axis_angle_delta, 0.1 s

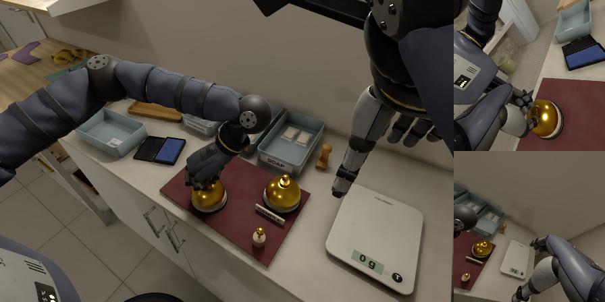R 500 -246 1205, 0 0 -100, 100 0 0, 96, tips 15 -12 123, 21 106 124, 4 106 125, -13 107 122, -28 104 102. L 456 25 946, -1 0 -100, 84 -54 -1, 15, tips 20 -33 123, 24 -65 125, 5 -60 123, -10 -43 56, -22 -42 51. Camera 265 -272 1409, 46 52 -72, 71 -70 -5

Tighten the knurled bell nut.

right position: 0.1 0.1 0.0; rotation: -0.55 0.47 -0.69 0.1
left position: 0.2 0.2 -0.1; rotation: 0.04 -0.03 1.00 10.5; gripper: 0.0; thumb: -0.7 -2.7 -1.1; index: -0.3 1.9 -0.7; middle: 0.0 0.8 -0.4; ring: 0.0 0.0 0.0; little: 0.0 0.0 -0.1
